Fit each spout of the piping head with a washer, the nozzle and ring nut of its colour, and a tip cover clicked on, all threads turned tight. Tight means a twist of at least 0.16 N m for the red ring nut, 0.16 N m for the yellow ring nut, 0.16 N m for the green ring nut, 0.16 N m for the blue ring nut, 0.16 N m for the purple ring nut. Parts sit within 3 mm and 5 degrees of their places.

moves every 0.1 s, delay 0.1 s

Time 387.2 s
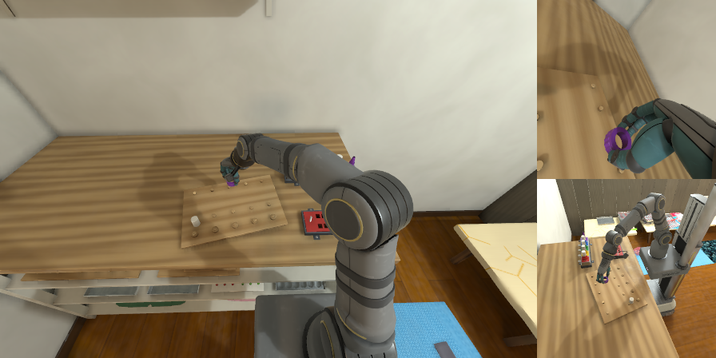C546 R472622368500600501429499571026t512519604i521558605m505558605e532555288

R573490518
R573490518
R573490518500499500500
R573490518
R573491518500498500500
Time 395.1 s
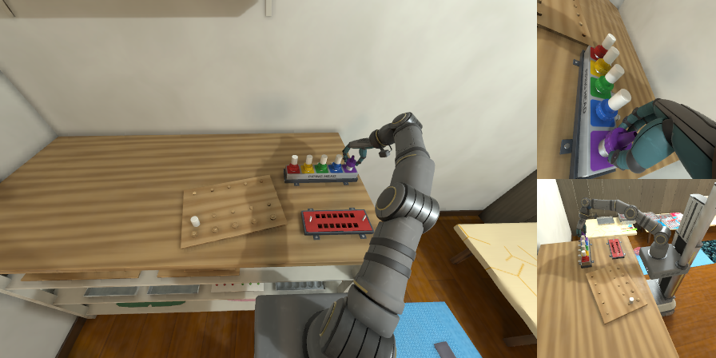C546 R581626395500600500425500567026t512519604i519558605m505557605e570584309

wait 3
R500499500
R500500500
R500502500
R500504500
R500506500
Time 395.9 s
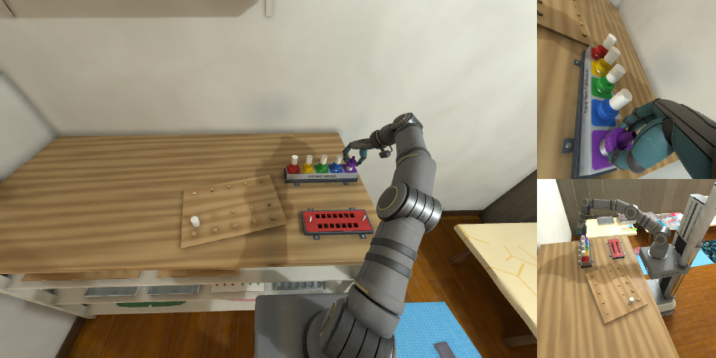C546 R581626395500600500425500567026t512519604i519558605m505557605e570584308

R500506500
R500506500
R500505500
R500500500
hold
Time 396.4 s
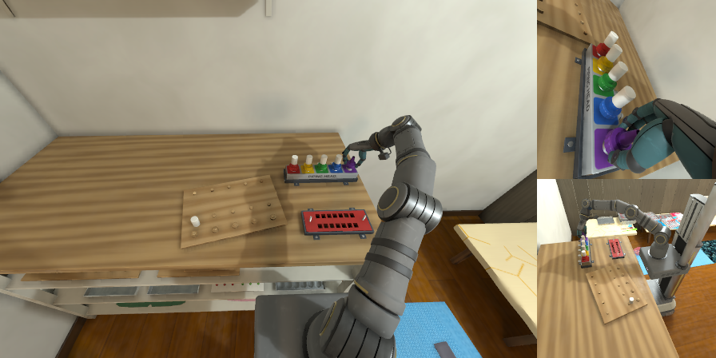C546 R581629395500600500425500567026t512519604i519558605m505557605e571584308

hold
hold
Rt504525492m500491497
hold
Rt504524493
R500499500500505500500t503522493i499487496m501492498
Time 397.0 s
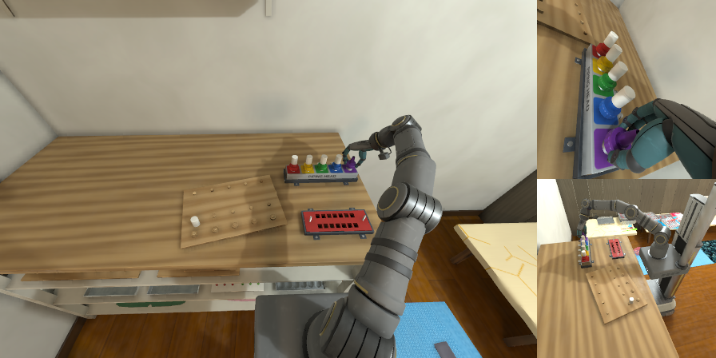C546 R581628395500600500425500567026t512519604i519558605m505557605e571584308

R500500499500513500500
R500500499500531500500t502521494i499488497m500493498
R500500498500549500500
R500500498500564500500t502520495
R500501498500572500500
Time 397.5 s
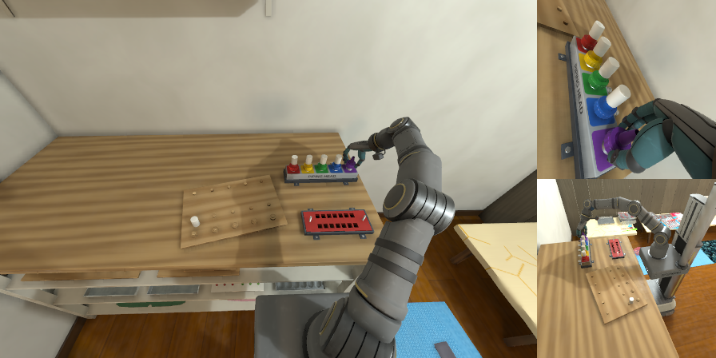C546 R581628395500600500444500583027t512519604i520558605m506558605e568575303

R500501498500575499500
R500500499501576500500
R500500499501576500500
R500499500501577499500
R500499500501577498500
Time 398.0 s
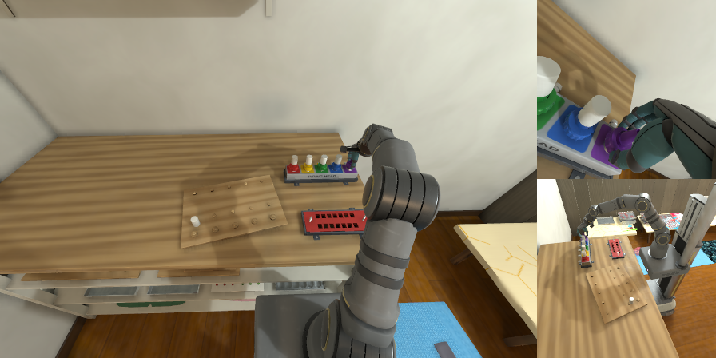C546 R581629394499600498535502594027t511519604i520558606m505559605e549562299

R500498500500577497500t504518495
R500498501500574497500
R500498501500570497500
R499498501500560497500t502513497i498492498m500495498
R498499500500541498500t501504500i500499500m500499500
